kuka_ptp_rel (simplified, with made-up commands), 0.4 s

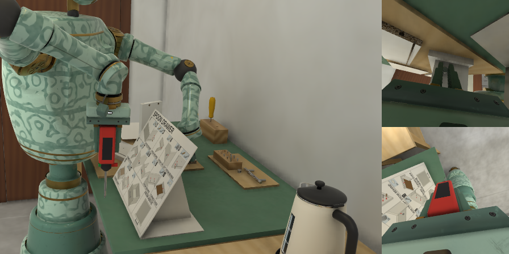R joints -39 123 32 133 122 -72 -42, 328 -272 250, -6 5 -100, -85 -53 2, 42. L joints 78 27 -118 89 138 -110 -108, 293 214 58, -64 30 -71, -43 -90 0, 12. Torso joints 392. Base. Camera 868 -1243 644, -29 92 -28, 95 32 7

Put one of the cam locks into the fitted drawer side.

R: GRIP(31.9)
L: PTP_REL {A1 -0.83, A2 0.78, A3 0.15, A4 1.32, A5 -1.73, A6 1.19, A7 0.15}
L: GRIP(0.0)
